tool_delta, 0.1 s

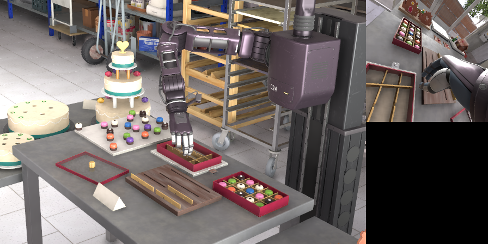R 31 759 1674, 5 100 0, 23 -1 -97, 14, tips 13 26 105, 20 52 106, 6 53 106, -8 34 55, -18 33 50. Base. Camera 828, 1 37 93, 100 -3 0

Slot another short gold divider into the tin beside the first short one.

R478514499499499520501t500500500i500500500m500500500r500500500l500500500
